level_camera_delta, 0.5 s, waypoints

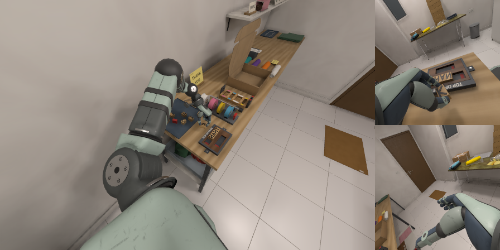R 456 236 16, 9 33 94, 95 24 -18, 81, tips 13 -10 103, 18 89 104, 3 90 105, -11 90 102. L 91 553 444, -10 93 -37, -96 0 27, 14, tips 13 -21 104, 12 -58 105, 6 -37 53, -9 -36 47. Base. Head 49 51. Camera 621, 0 78 62, 100 0 0

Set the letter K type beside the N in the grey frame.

R501500499500500500500 L528512422499548500486t501484495i502516495m500500500r500500500 B500500500
